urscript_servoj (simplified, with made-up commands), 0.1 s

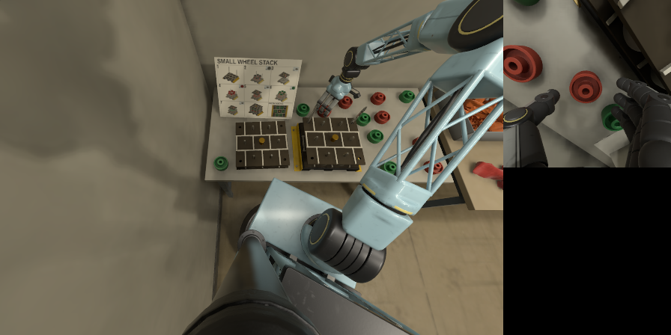R joints 4 49 21 95 -24 40 -131, 759 137 78, 0 1 -100, -94 34 1, 99, tips 0 -62 176, 30 60 178, 0 60 178, -30 60 178. Torso joints 565. Base. Camera -12 228 868, 29 15 -94, 45 -89 0
servoj([0.0717, 0.8609, 0.3738, 1.6571, -0.4265, 0.7066, -2.2877])
rq_move(89)
set_thumb([0.000, -0.062, 0.176])
set_index([0.030, 0.060, 0.178])
set_middle([0.000, 0.060, 0.178])
set_ring([-0.030, 0.060, 0.178])
set_torso([0.565])
set_base([0.000, 0.000, 0.0000])

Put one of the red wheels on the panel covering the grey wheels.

servoj([0.0527, 0.9014, 0.3457, 1.6436, -0.4261, 0.6733, -2.2908])
rq_move(112)
set_thumb([0.000, -0.053, 0.176])
set_index([0.030, 0.054, 0.178])
set_middle([0.000, 0.053, 0.178])
set_ring([-0.030, 0.054, 0.178])
set_base([0.000, 0.000, 0.0001])
